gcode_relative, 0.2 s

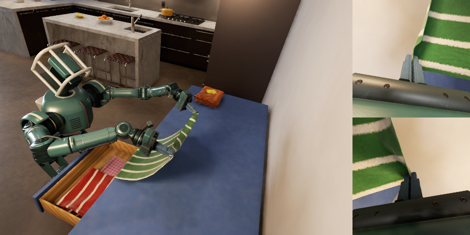R 737 -172 1156, 97 8 -25, 25 0 97, 2. L 738 170 1154, 86 -47 -23, -25 0 -97, 2. Base. Camera 930 -752 1761, -25 78 -57, 93 37 10

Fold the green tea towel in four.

T1 G91 G1 X13.2 Y-0.8 Z-4.7 A0.2 B-0.4 C0.0 S1.4
T2 G91 G1 X13.4 Y0.1 Z-4.9 A0.4 B-0.8 C-0.1 S3.9
